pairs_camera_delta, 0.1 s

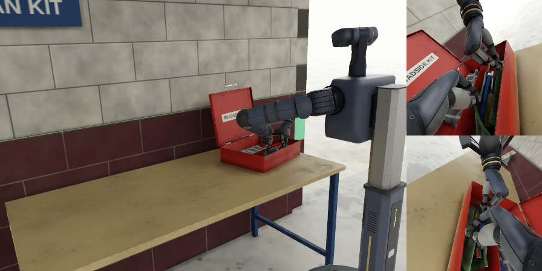R 498 52 2011, 9 98 16, -86 16 -49, 0, tips 15 41 125, 22 55 126, 7 45 63, -10 43 56, -22 42 51. L 395 75 1978, 11 82 57, -17 58 -80, 0, tips 16 -40 126, 18 -54 126, 7 -45 63, -10 -43 56, -22 -42 51. Base. Camera 697, -4 -97 -25

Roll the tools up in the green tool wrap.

R: position x=+0 y=+0 z=-1 grip=+1 thumb thumb_x=+1 thumb_y=+19 thumb_z=-8 index index_x=-2 index_y=-19 index_z=-8 middle middle_x=+0 middle_y=+0 middle_z=+0 ring ring_x=+0 ring_y=+0 ring_z=+0 little little_x=+0 little_y=+0 little_z=+0 | L: position x=+2 y=-1 z=-4 rotation rx=+0.7 ry=+0.5 rz=-0.1 thumb thumb_x=+1 thumb_y=-22 thumb_z=-9 index index_x=+2 index_y=+23 index_z=-10 middle middle_x=+0 middle_y=+0 middle_z=+0 ring ring_x=+0 ring_y=+0 ring_z=+0 little little_x=+0 little_y=+0 little_z=+0 | base forward=+0 left=+0 turn_left=+0.0
